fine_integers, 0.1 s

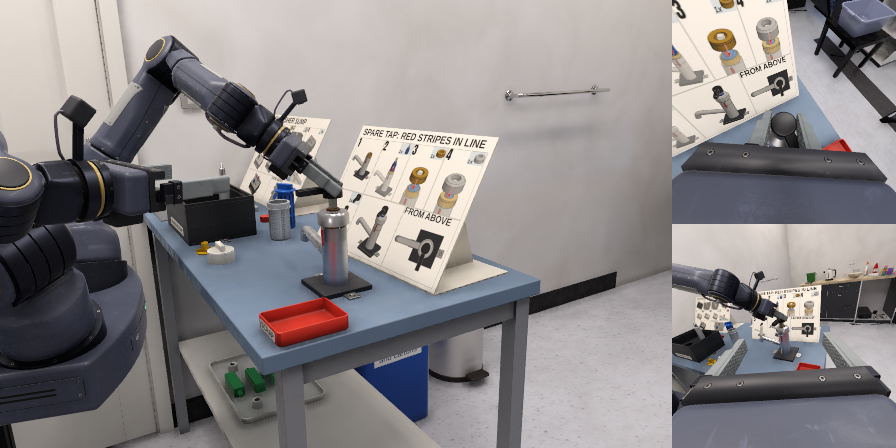R 299 -282 260, 80 60 -7, 60 -80 -5, 110. L 540 -78 191, 73 -21 -64, -28 -96 0, 35. Base. Camera 320 -995 377, 23 94 -26, 97 -24 -4
29949,-28159,25997,-19181,-5909,-17607,11000,54040,-7789,19102,27170,-3852,12633,3451,0,0,0

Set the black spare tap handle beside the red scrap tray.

29926,-28155,25996,-19177,-5923,-17624,11000,53970,-7747,21791,27159,-3851,12644,0,0,11,-3
